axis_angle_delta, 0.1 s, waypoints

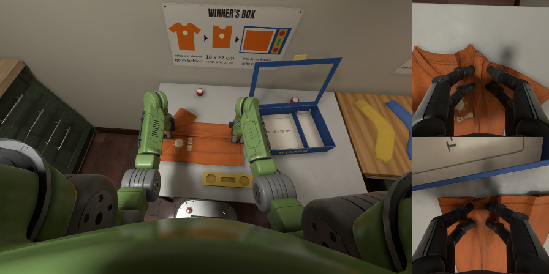R 479 -124 16, 1 0 -100, -100 1 -1, 20, tips 18 -19 147, 18 17 146, -18 18 146, -18 -18 146. L 482 222 16, 1 0 -100, 100 -1 1, 20, tips 19 19 147, 18 -17 146, -18 -17 146, -18 18 146. Base. Camera 93 4 782, 44 3 -90, 7 -100 0

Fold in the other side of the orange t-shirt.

right position: -0.2 0.0 -0.4; rotation: 0.80 0.60 0.05 0.2; gripper: 0.0; thumb: 0.0 2.1 -0.9; index: 0.0 -2.9 -1.4; middle: 0.0 -2.9 -1.4; ring: 0.0 3.0 -1.4
left position: -0.3 0.0 -0.4; rotation: -0.20 0.96 0.17 0.4; gripper: 0.0; thumb: 0.0 -2.3 -1.0; index: 0.0 3.0 -1.5; middle: 0.0 3.1 -1.5; ring: 0.0 -3.2 -1.6
base: 0.0 0.0 0.0
